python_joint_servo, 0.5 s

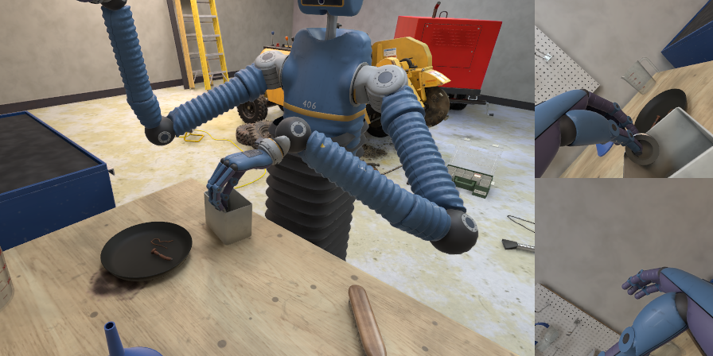R joints 61 23 1 109 43 -73 99, 778 -281 566, 51 85 13, 86 -50 -6, 116, tips 15 -27 139, 23 111 142, 6 111 142, -11 111 137. L joints 46 43 -40 126 25 -70 43, 714 149 105, 47 -14 -87, -84 25 -49, 6, tips 15 -30 144, 23 -50 142, 6 -52 142, -10 -58 138. Torso joints 429. Camera 1169 625 512, -71 -54 -46, -62 79 3
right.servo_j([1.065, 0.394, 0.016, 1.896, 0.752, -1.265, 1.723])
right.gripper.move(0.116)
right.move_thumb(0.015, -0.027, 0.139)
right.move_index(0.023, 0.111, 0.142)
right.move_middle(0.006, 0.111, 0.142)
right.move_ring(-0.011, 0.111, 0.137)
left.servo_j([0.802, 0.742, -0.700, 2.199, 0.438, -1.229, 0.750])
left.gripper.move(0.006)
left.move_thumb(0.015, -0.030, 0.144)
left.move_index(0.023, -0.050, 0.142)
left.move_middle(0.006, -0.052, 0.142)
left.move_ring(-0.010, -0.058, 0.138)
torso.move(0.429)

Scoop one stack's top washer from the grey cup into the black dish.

left.servo_j([0.829, 0.737, -0.703, 2.190, 0.483, -1.269, 0.737])
left.gripper.move(0.000)
left.move_thumb(0.015, -0.036, 0.144)
left.move_index(0.022, -0.047, 0.141)
left.move_middle(0.006, -0.050, 0.142)
left.move_ring(-0.010, -0.056, 0.138)
